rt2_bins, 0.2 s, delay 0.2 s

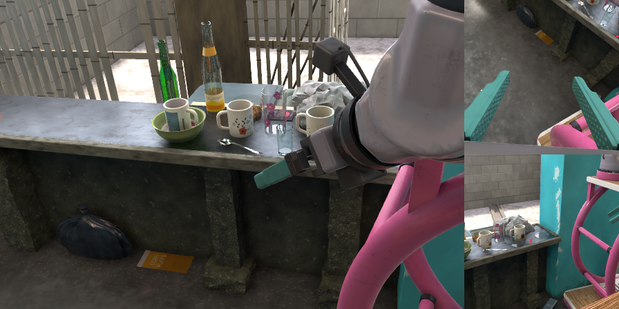R 443 202 346, 65 -38 -65, -53 -85 -3, 80. Camera 255 625 654, 47 -71 -52, -86 -50 -9

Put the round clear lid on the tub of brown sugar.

0 132 126 125 130 129 124 0
